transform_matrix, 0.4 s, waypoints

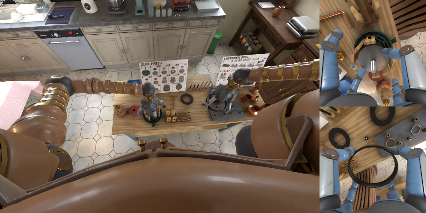R 421 -463 1022, 0 0 -100, -96 -27 0, 140, tips 0 -79 180, 79 0 179, 0 80 179, -80 0 179. L 452 18 931, 0 -1 -100, -95 -30 0, 78, tips 0 49 178, 116 0 177, -2 -49 178, -117 0 177. Base. Camera 97 -9 1742, 42 -4 -91, -11 -99 0
right matrix: 0.269 -0.963 0.000 0.421 -0.963 -0.269 0.000 -0.463 0.000 0.000 -1.000 1.022; gripper: 0.140; thumb: 0.000 -0.079 0.180; index: 0.079 0.000 0.179; middle: 0.000 0.080 0.179; ring: -0.080 0.000 0.179
left matrix: 0.301 -0.954 0.002 0.452 -0.954 -0.301 -0.005 0.018 0.006 -0.001 -1.000 0.931; gripper: 0.078; thumb: 0.000 0.049 0.178; index: 0.116 0.000 0.177; middle: -0.002 -0.049 0.178; ring: -0.117 0.000 0.177
base: 0.000 0.000 0.000

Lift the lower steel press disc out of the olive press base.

right matrix: 0.269 -0.963 0.000 0.421 -0.963 -0.269 -0.001 -0.463 0.001 0.001 -1.000 1.022; gripper: 0.125; thumb: -0.001 -0.061 0.179; index: 0.046 0.003 0.175; middle: -0.002 0.043 0.175; ring: -0.042 0.005 0.174
left matrix: 0.297 -0.955 0.001 0.451 -0.955 -0.297 -0.004 0.020 0.004 0.000 -1.000 0.988; gripper: 0.063; thumb: 0.000 0.028 0.170; index: 0.117 0.000 0.176; middle: 0.000 -0.020 0.167; ring: -0.116 0.000 0.177
